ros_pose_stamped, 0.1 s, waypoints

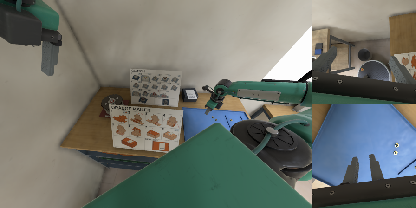R 314 -559 149, 0 0 -100, 21 -98 0, 23. L 378 97 619, 10 59 -80, 64 -65 -40, 110. Base. Head -30 49. Camera 120 -44 715, 57 -33 -75, -50 -87 0
right_pose: {position: {x: 0.3139, y: -0.5591, z: 0.1494}, orientation: {x: -0.995, y: -0.104, z: -0.001, w: 0.001}}
right_gripper: {position: 0.0228}
left_pose: {position: {x: 0.3778, y: 0.0971, z: 0.6190}, orientation: {x: -0.897, y: -0.311, z: -0.150, w: 0.275}}
left_gripper: {position: 0.1100}
base: {forward: 0.0000, left: 0.0000, turn_left: 0.000}
head: {pan: -0.521, tilt: 0.851}

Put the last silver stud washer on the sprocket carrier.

right_pose: {position: {x: 0.3149, y: -0.5581, z: 0.1498}, orientation: {x: -0.995, y: -0.104, z: -0.001, w: 0.001}}
left_pose: {position: {x: 0.3786, y: 0.0989, z: 0.6186}, orientation: {x: -0.897, y: -0.312, z: -0.149, w: 0.274}}
base: {forward: 0.0000, left: 0.0000, turn_left: -0.022}
head: {pan: -0.518, tilt: 0.851}
